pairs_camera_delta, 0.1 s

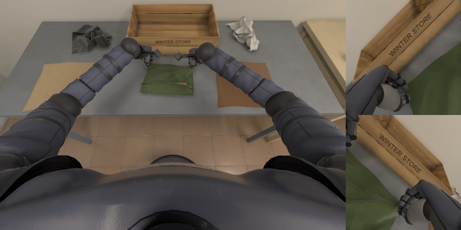R 100 -261 722, 0 34 94, -10 -94 34, 0, tips 16 44 122, 21 55 125, 4 52 124, -13 50 121, -27 52 109. L -128 -280 735, 0 35 93, -19 92 -35, 9, tips 15 -35 125, 21 -59 125, 4 -59 125, -13 -59 121, -28 -60 109. Base. Head 0 66. Camera 597, 0 -41 -91

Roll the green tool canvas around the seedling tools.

R: position x=+0 y=+0 z=+0 thumb thumb_x=+1 thumb_y=+5 thumb_z=-2 index index_x=+0 index_y=-5 index_z=-2 middle middle_x=+0 middle_y=+0 middle_z=+0 ring ring_x=+0 ring_y=+1 ring_z=+0 little little_x=+0 little_y=-1 little_z=+0 | L: position x=+0 y=+1 z=+2 rotation rx=-0.5 ry=+0.0 rz=+0.0 grip=+12 thumb thumb_x=+0 thumb_y=+7 thumb_z=+0 index index_x=+0 index_y=-7 index_z=+0 middle middle_x=+0 middle_y=-7 middle_z=+0 ring ring_x=+0 ring_y=-6 ring_z=+0 little little_x=+0 little_y=-8 little_z=+0 | base forward=+0 left=+0 turn_left=+0.0
